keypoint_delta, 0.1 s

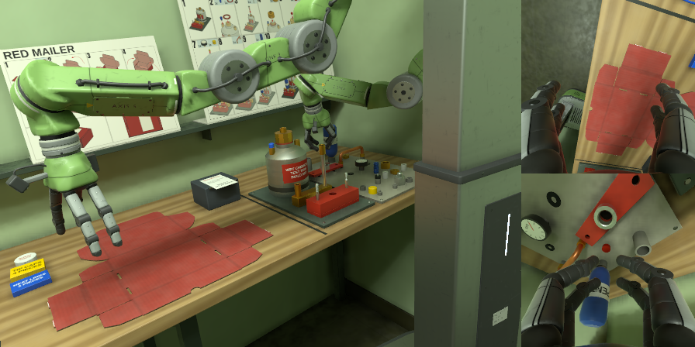R 179 363 1358, 17 91 37, -97 10 21, 22, tips 18 -19 147, 18 19 146, -18 19 146, -18 -19 147. L -345 279 619, 0 100 0, -74 0 68, 126, tips 18 74 147, 18 -74 147, -18 -74 147, -18 74 147. Base. Camera 458, -4 31 95, 99 12 0

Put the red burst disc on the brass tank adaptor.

R506523509501499502501499502t500500500i500500500m500500500r500500500 L500500500
